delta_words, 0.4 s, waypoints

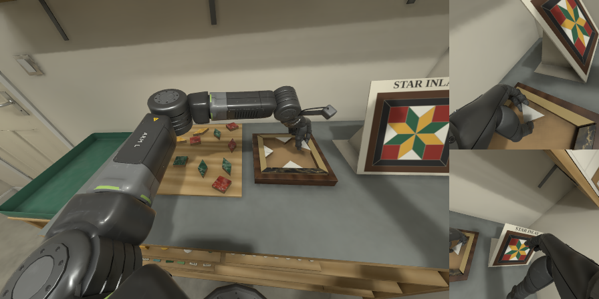R 407 61 278, 0 100 0, 58 0 81, 96, tips 15 -12 123, 21 106 124, 4 106 125, -13 107 122, -28 104 102. L 256 380 434, 15 98 -13, -64 -1 -77, 30, tips 15 -25 124, 25 -73 125, 6 -68 124, -10 -42 57, -22 -41 52. Base. Head 36 35. Camera 1289, -6 66 75, 100 8 0

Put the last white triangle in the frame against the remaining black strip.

R right 0 L right 3 down 1 near 1 tipaway 0 close 15t500494499i499506499m501500501r500500499l501501499 B500500500
